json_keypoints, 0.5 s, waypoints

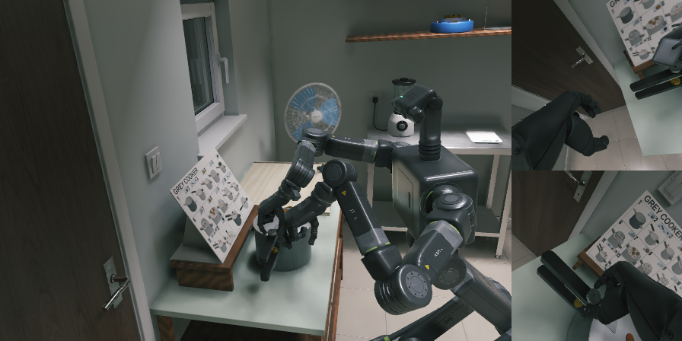R 532 23 203, -1 -1 -100, 100 -8 -1, 20, tips 15 22 125, 15 69 125, 7 44 65, -9 41 58, -22 40 52. L 459 261 304, 0 0 -100, -100 -2 0, 44, tips 15 -17 124, 24 -76 125, 6 -77 126, -10 -41 66, -21 -39 60. Base. Camera 545 1216 911, 2 -93 -38, -100 1 -7
{"right": {"points": [533.2, 23.7, 322.6, 512.5, 24.7, 202.7, 551.9, 21.5, 202.4], "thumb": [15.0, 22.1, 124.6], "index": [15.5, 69.1, 125.3], "middle": [6.7, 44.2, 65.0], "ring": [-9.2, 40.7, 57.8], "little": [-21.6, 40.3, 52.3]}, "left": {"points": [460.1, 260.4, 423.8, 427.4, 260.0, 304.0, 491.6, 261.6, 303.7], "thumb": [14.8, -17.2, 124.3], "index": [23.8, -76.3, 125.2], "middle": [6.1, -76.6, 125.6], "ring": [-9.9, -40.5, 66.1], "little": [-21.4, -39.1, 59.5]}, "base": [0.0, 0.0, 0.000]}

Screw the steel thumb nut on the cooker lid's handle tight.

{"right": {"points": [530.7, 23.7, 323.3, 518.2, 6.2, 203.4, 543.1, 40.0, 203.2], "thumb": [15.0, 20.6, 124.6], "index": [15.5, 71.9, 125.4], "middle": [6.7, 43.2, 73.4], "ring": [-9.9, 39.5, 64.2], "little": [-20.7, 39.1, 58.6]}, "left": {"points": [460.2, 260.5, 423.7, 427.6, 260.3, 303.8, 491.5, 261.9, 303.5], "thumb": [14.9, -17.6, 124.3], "index": [23.8, -75.9, 125.1], "middle": [6.1, -76.0, 125.6], "ring": [-9.9, -40.5, 66.4], "little": [-21.5, -39.1, 59.9]}, "base": [0.0, 0.1, 0.000]}
